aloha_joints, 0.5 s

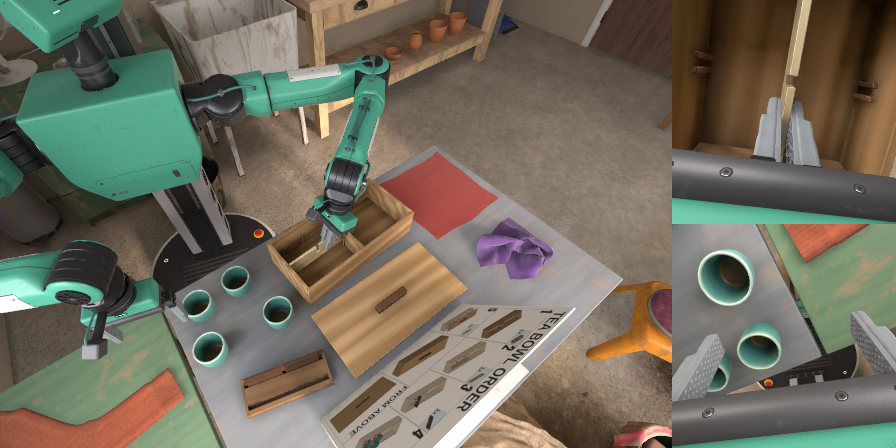R joints 95 17 -84 92 -85 98 -104, 569 4 172, 0 0 -100, 0 -100 0, 110. L joints 49 89 -53 124 98 -72 -37, 437 397 65, 11 -29 -95, -94 -35 0, 5. Torso joints 492. Base. Camera 918 275 800, -58 18 -80, 33 94 -3
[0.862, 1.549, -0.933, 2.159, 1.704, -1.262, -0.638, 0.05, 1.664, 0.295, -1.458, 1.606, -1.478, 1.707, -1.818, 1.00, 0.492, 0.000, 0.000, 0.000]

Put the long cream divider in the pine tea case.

[0.819, 1.538, -0.964, 2.145, 1.663, -1.206, -0.649, 0.00, 1.663, 0.294, -1.458, 1.605, -1.478, 1.707, -1.819, 1.00, 0.492, 0.000, 0.000, 0.000]
